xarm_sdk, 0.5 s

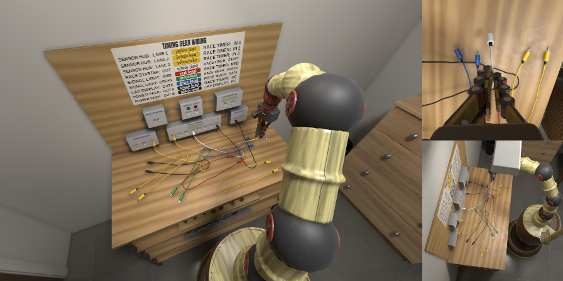R 517 -303 148, 1 0 -100, -99 -17 -1, 3. Base. Head -22 48. Camera 49 159 777, 62 -25 -74, -37 -93 0
arm.set_servo_cartesian([517.1, -302.9, 148.5, -179.7, -0.1, -80.4])
arm.set_gripper_position(20)
base.move(0.0, 0.0, 0.0)
head.move(-21.7, 47.8)

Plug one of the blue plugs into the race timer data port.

arm.set_servo_cartesian([491.8, -331.5, 79.9, -180.0, 0.0, -104.3])
arm.set_gripper_position(0)
base.move(0.1, 0.0, 0.0)
head.move(-21.5, 47.9)
